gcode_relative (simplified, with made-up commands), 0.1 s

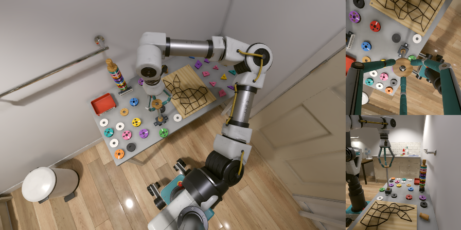R 463 -197 1021, 0 0 -100, -99 17 0, 44, tips 0 -28 198, 22 14 198, -27 15 199. Camera 167 -44 1717, 27 -23 -93, -64 -77 0

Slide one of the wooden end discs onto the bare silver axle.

G91 G1 X0.1 Y-0.1 Z-13.3 A0.5 B1.8 C0.0 S29.4
